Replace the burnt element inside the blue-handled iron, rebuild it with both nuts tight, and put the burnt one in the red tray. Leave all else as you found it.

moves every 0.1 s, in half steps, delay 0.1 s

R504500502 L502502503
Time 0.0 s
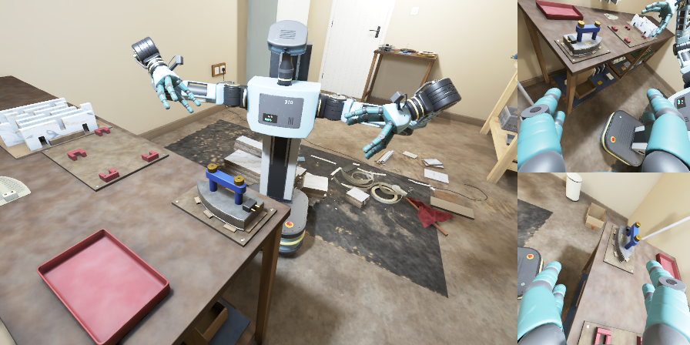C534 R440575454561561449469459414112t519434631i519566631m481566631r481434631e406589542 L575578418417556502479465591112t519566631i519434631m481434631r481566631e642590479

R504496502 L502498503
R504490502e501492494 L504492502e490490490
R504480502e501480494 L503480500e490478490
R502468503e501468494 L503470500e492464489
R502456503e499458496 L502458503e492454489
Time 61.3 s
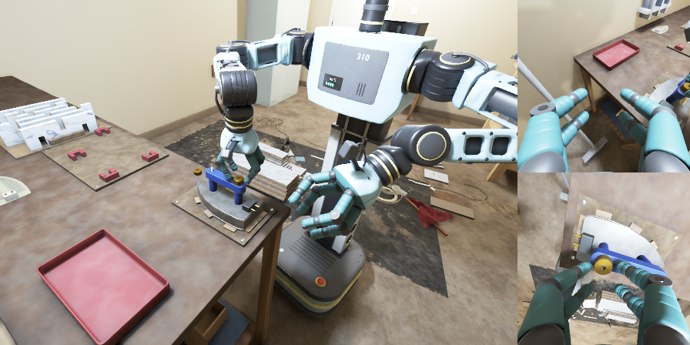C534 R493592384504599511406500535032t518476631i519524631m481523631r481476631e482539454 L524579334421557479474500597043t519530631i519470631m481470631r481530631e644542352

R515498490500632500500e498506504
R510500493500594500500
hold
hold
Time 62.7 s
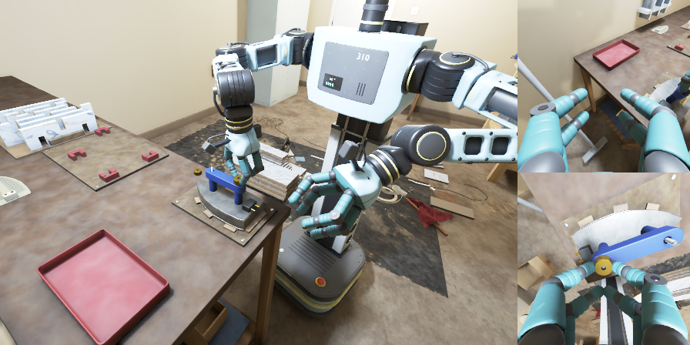C534 R495592383510599508437500578019t518483630i519517631m481505625r481495626e482541455 L524579334421557479474500597043t519530631i519470631m481470631r481530631e644541352

R482496513499366498500t500525488i500462477m500478487r500522486e504488495
R481496508499362498500t500523489i500464479m500480488r500521488e502486499
R481496504499362498500t500522490i500465480m500482489r500519488e500482497
R480496500498362501500t500521491i500467482m500484490r500518490
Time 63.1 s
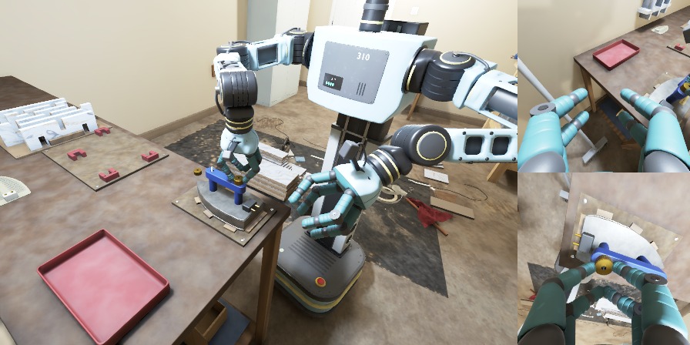C534 R492592384502599512401500513018t518483630i519518631m481504626r481494626e482539454 L525579334421557479474500597043t519530631i519470631m481470631r481530631e644541352

R482496496498362501500t500519492i500470484m500486492r500515491
R483496493500362500500t500518493i500472486m500487493r500514493
R487496489500362500500t500517494i500473488m500489495r500512494
R488496487500362500500t500516494i500475489m500490495r500511495e497490502
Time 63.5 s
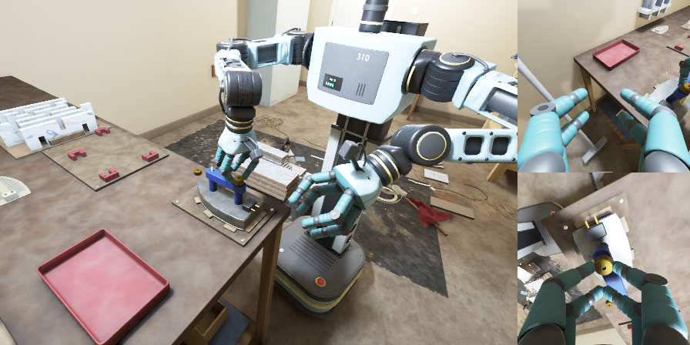C534 R489592383493599510417500444019t518483630i519518631m481505626r481494626e482538454 L524579334421557479474500597043t519530631i519470631m481470631r481530631e644542352

R494496485500362500500t500515495i500477490m500492496r500509496e495486506
R496496483500362500500t500513496i500480492m500495498r500506497
R501498484499360498500t500511497i500484494m500498499r500503499
R506498484499360498500t500508497i500487495m500501500r500499500
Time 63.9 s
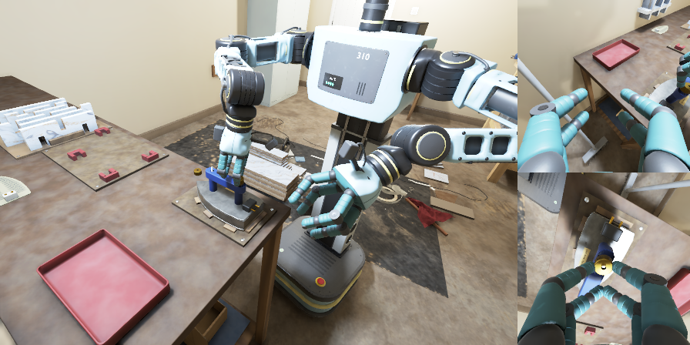C534 R487592380488599502484500401019t518482631i519518631m481505626r481494627e481536455 L524579334421557479474500597043t519530631i519470631m481470631r481530631e644541352

R510498486500362500500t500506498i500490496m500504501r500497501
R513496488500362500500t500505499i500492498m500505502r500495502e497500502
R516496491500362500500t500505499m500505502e496498505
R517498493500362500500t500508498i500488496m500499500r500501500e498502504
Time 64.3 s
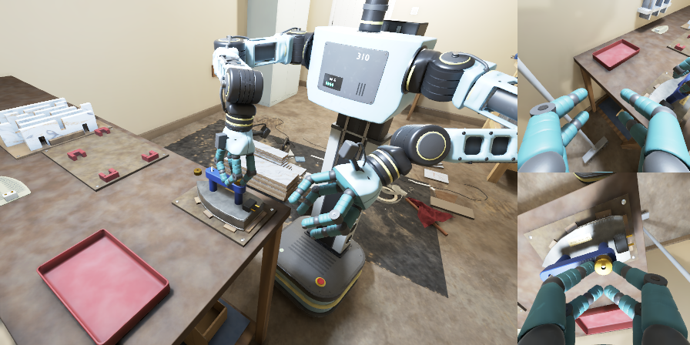C534 R488592377490599492562500422020t518482631i519518631m481508627r481491628e480537457 L524579334421557479474500597043t519530631i519470631m481470631r481530631e644541352

R519498499500362500500m500498499r500502499e498506504
R518498502500362500500t500506498i500490497m500499500r500500499e500506503
R519498506500360500500t500505499i500492498m500503501r500497501e502504496
R519498509500360500500t500503499i500494498m500505502r500495502e504504495
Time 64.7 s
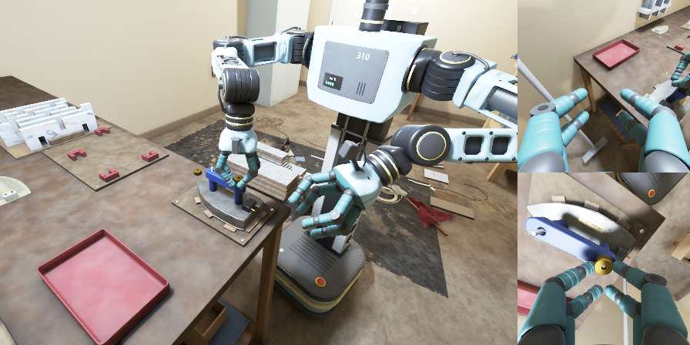C534 R492592375500599488600500502020t518482631i519518631m481509628r481491628e479537458 L524579334421557479474500597043t519530631i519470631m481470631r481530631e644541352

R518498514500360500500i500495498m500505502r500495502e503504498
R514498517499362498500t500502499m500504501r500496501e506504491
R511498519500362500500t500503499
R508498519500370500500t500506498i500491497m500497499r500503499
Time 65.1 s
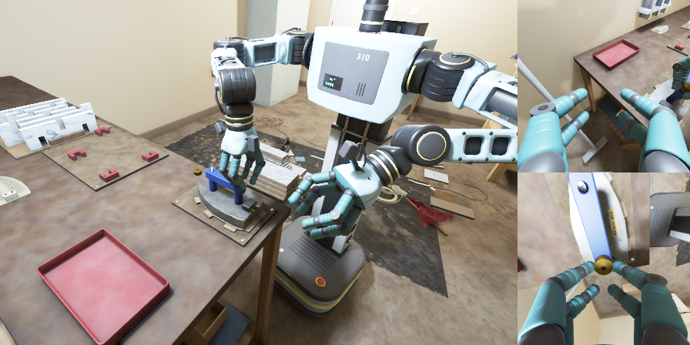C534 R495592377509599492566500576022t518481631i519519631m481514630r481486630e479538457 L524579334421557479474500597043t519530631i519470631m481470631r481530631e644542352

R504498517500406500500t500509497i500485495m500491497r500509497
R503498510t500514495i500478491m500484493r500516493
Rt500515494i500477490m500486493r500514493
Rt500512495i500481492m500494497r500506497
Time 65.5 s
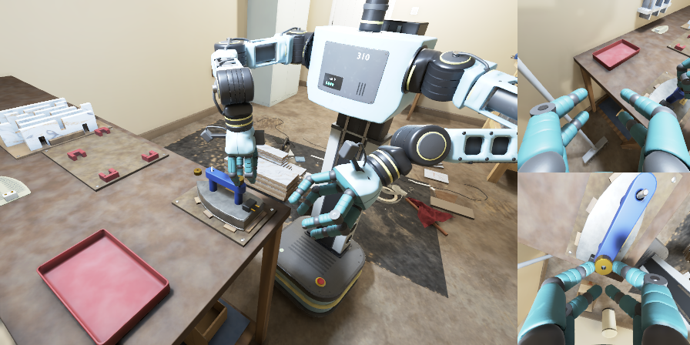C534 R496592379512599499511500599020t518482631i519518631m481507627r481492627e480538456 L525579334421557479474500597043t519530631i519470631m481470631r481530631e644541352

Rt500509497i500486495m500501500r500501500
Rt500507498i500488496m500503501r500498501
Rt500506498i500489496r500497501
hold
R502496503t500507498
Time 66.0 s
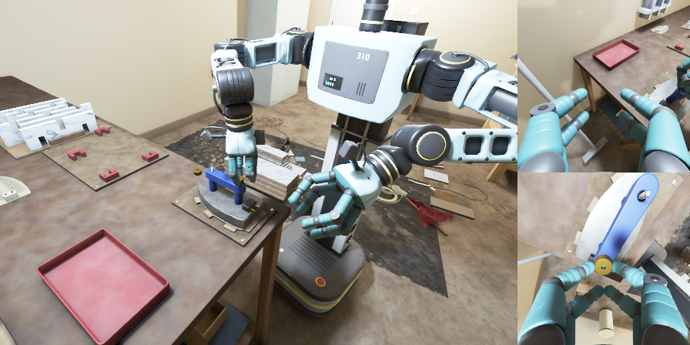C534 R496592379512599499510500599020t519482631i519518631m481508627r481492628e480538456 L524579334421557479474500597043t519530631i519470631m481470631r481530631e644541352

Rt500510497i500485494m500497499r500503499
Rt500511496i500483493m500495498r500506498
hold
Rt500510497i501484494m500498499r500502499
Rt500508497i501486495m500499500r500500499
R500496503498502501500t500504499i500493498m500499500r500500499
R501496502498510501500t500501500i500499500m500499500r500501500
R500498500500528500500t500498500i500502500m500502500r500499500
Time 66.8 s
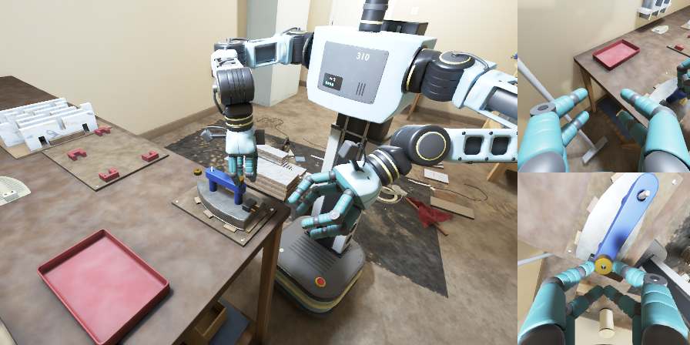C534 R496592379512599499511500599021t519481631i519519631m481507627r481492627e480538456 L524579334421557479474500597043t519530631i519470631m481470631r481530631e645541352

R499498496500554500500t500496500i500504500m500504500r500496501
R494498492500584500500t500494500i500506500m500510502r500490502e498498501
R492498489500610500500t500495500i500504500m500512503r500488503e496492505
R487498489500628500500t500499500m500511503r500489503
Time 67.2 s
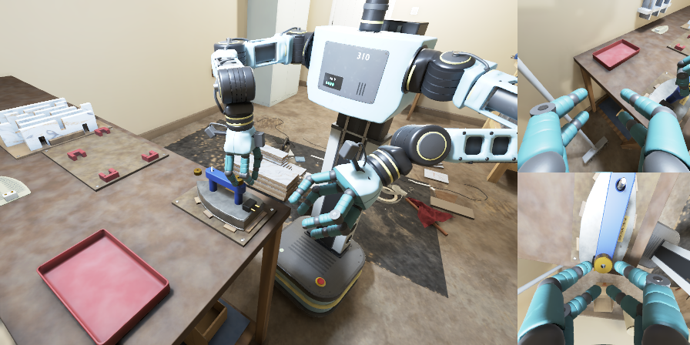C534 R496591378511599495544500590031t519476631i519523632m481513628r481487628e480538457 L525579334421557479474500597043t519530631i519470631m481470631r481530631e644541352

R486500490500636500500m500508502r500492502
R483500493500638500500m500505501
R482500496498638501500m500504501e500496500
R481498501498638501500r500498500e500492500
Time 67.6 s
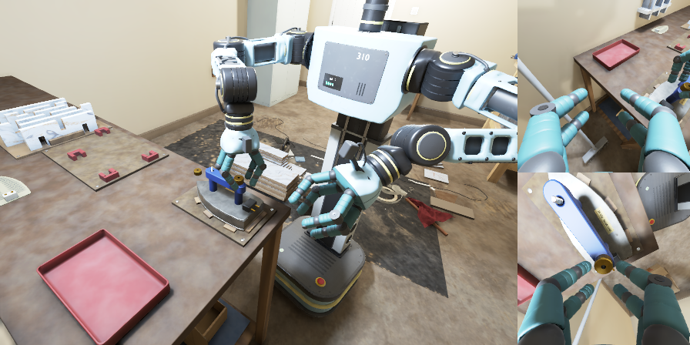C534 R493592375504599489595500531032t519476631i519524632m481522631r481478631e479537458 L524579334421557479474500597043t519530631i519470631m481470631r481530631e644541352

R482498506500638500500e502488499
R481498508500638500500
R484498512500638500500
R484498516500638500500
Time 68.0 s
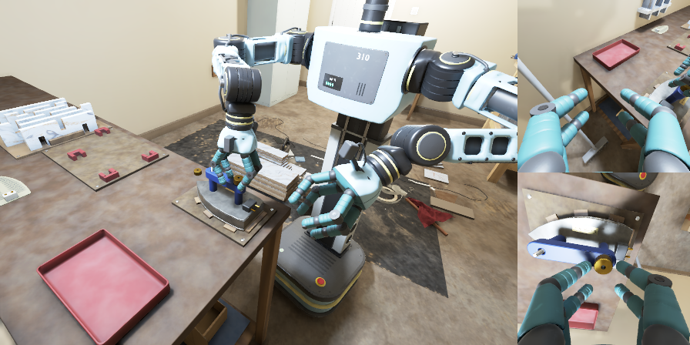C534 R490591376495599489592500460032t519476631i519524632m481524631r481476631e479536457 L524579334421557479474500597043t519530631i519470631m481470631r481530631e644541352

R487498519498640501500
R491500521498640501500e507498493
R496500522500638500500e509496489
R501500522500638500500
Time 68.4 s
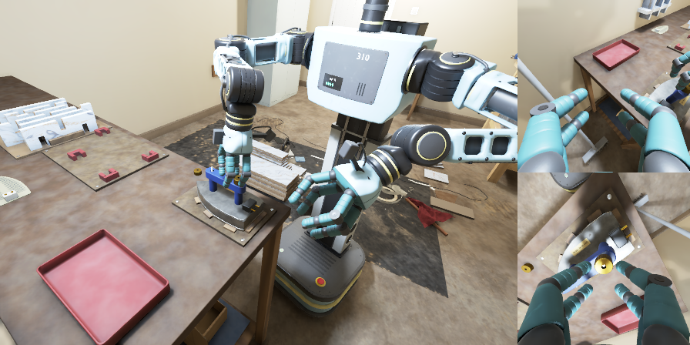C534 R487591379488599497523500403032t519476631i519524632m481524631r481476631e480536456 L524579334421557479474500597043t519530631i519470631m481470631r481530631e644541352

R504498522500638500500
R508498521500638500500
R511498519500638500500
R514500517500638500500e507506495
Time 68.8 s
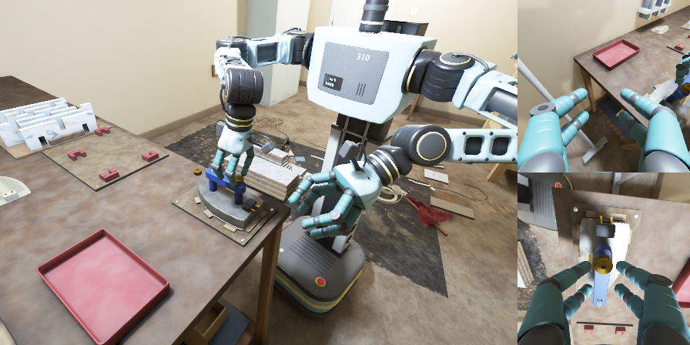C534 R488591382489599506453500412032t519476631i519524632m481524631r481476631e481536455 L525579334421557479474500597043t519530631i519470631m481470631r481530631e644542352

R518498514500638500500e505504494
R517498510500638500500e503506500
R519498506500638500500e503510498
R520500503500638500500e502514499
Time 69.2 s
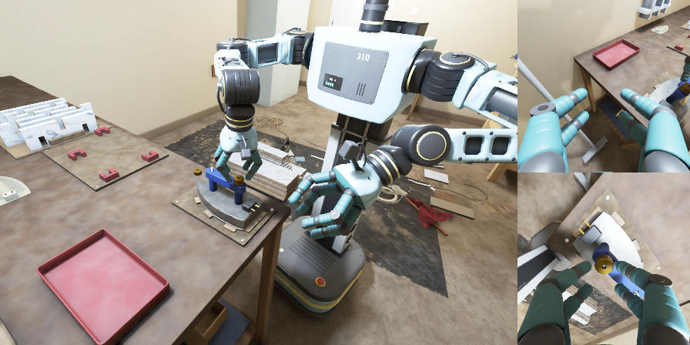C534 R490591384497599512403500475032t519476631i519524632m481524631r481476631e482538454 L524579334421557479474500597043t519530631i519470631m481470631r481530631e644541352

R519500499500638500500e500510500
R517500496500640500500
R516500491500640500500
R511498492500614500500
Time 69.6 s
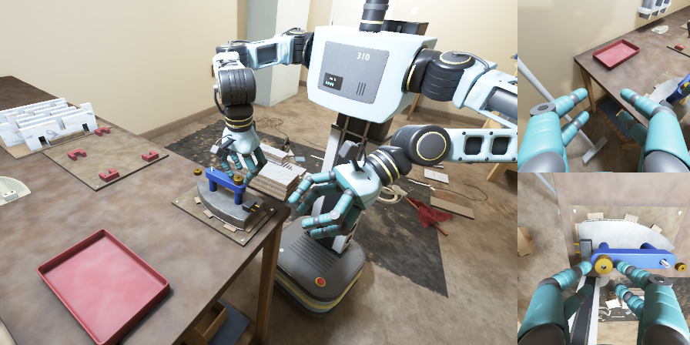C534 R494591383507599510416500554032t519476631i519524632m481524631r481476631e482539454 L524579334421557479474500597043t519530631i519470631m481470631r481530631e644541352

R507498495500570500500
R503498500
hold
hold
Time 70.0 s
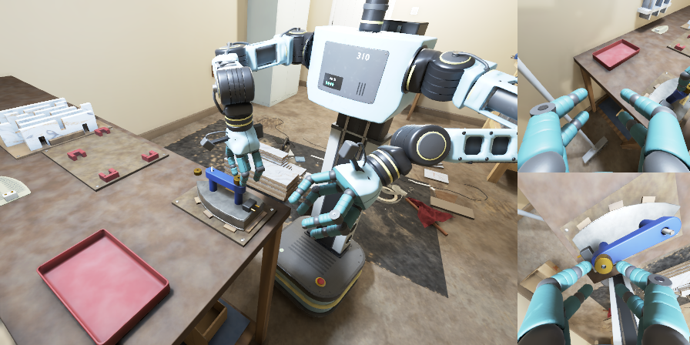C534 R495591382511599505454500589032t519476631i519524632m481524631r481476631e481541455 L524579334421557479474500597043t519530631i519470631m481470631r481530631e644541352

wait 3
R500500503
hold
hold
R501500504500498500500t500505500i500494500m500495500r500504501
R501502504
R501502504500496500500t500505500i500494499m500494500r500505500
R499500506500490500500t500501499i500497499m500498499r500502499
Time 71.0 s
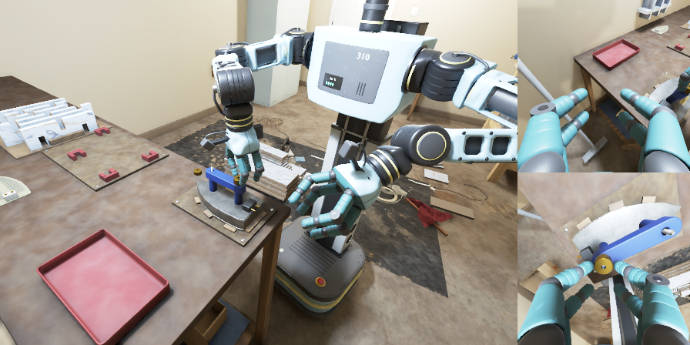C534 R495592382511599506453500588025t519480631i519521632m481521631r481478631e481541455 L524579334421557479474500597043t519530631i519470631m481470631r481530631e644541352

R496500508500462500500t500514494i500477490m500479491r500522491
R493500510500430500500t500526486i500461476m500463477r500538477
R489498513500398500500t500533481i500454466m500459469r500542469e506484491
R487498512500378500500t500530484i500457470m500472479r500528479
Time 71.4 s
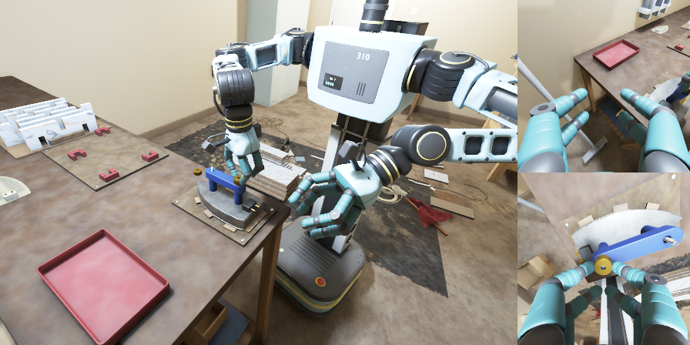C534 R495592383510599508437500578019t519482630i519517631m481505626r481494626e482541455 L525579334421557479474500597043t519530631i519470631m481470631r481530631e644541352

R483496510500366500500t500527486i500459472m500475482r500525482
R481496508500362500500t500526487i500460474m500476484r500524484
R481496504500362500500t499525488i500462476m500478485r500522485
R480496500500362500500t499524488e500488500
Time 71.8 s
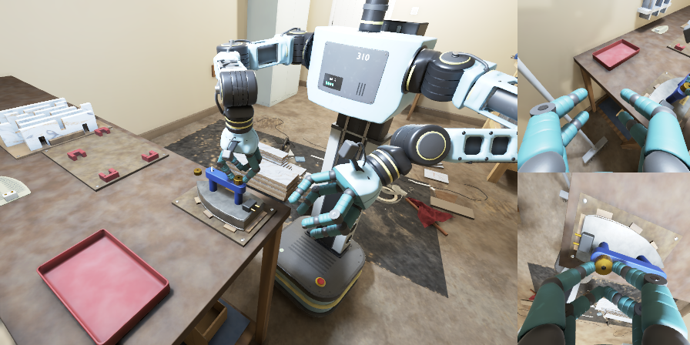C534 R492592384502599513401500513018t519483630i519517631m481505625r481495626e482539454 L524579334421557479474500597043t519530631i519470631m481470631r481530631e644541352

R482496496499362498500i500463477m500479486r500521486e499486498
R484496492499360498500t500523489i500464478m500480487r500520487e496486505
R487496489499360498500e495488506
R491496487500362500500
